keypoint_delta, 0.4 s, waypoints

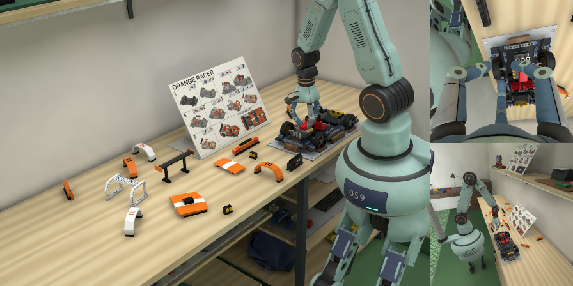R 296 795 1705, 6 100 5, -12 -4 99, 40, tips 0 -28 147, 24 14 147, -24 14 147. Base. Camera 928, -2 45 89, 100 5 0

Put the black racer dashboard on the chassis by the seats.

R469530444517498501464504481t500500500i500500500m500500500 B500500500
